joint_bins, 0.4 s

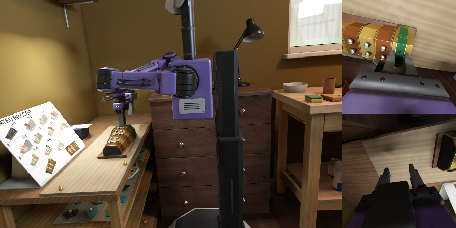R joints 126 61 48 115 -53 -89 -113, 454 -276 130, 0 0 -100, -9 100 0, 53. L joints 97 3 78 84 69 95 55, 449 -83 107, 0 1 -100, 8 -100 -1, 24. Torso joints 691. Base. Camera -12 1118 444, 15 -96 -24, -99 -13 -8

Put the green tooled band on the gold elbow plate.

128 128 128 128 128 128 128 144 128 128 128 127 128 128 129 99 128 128 128 128
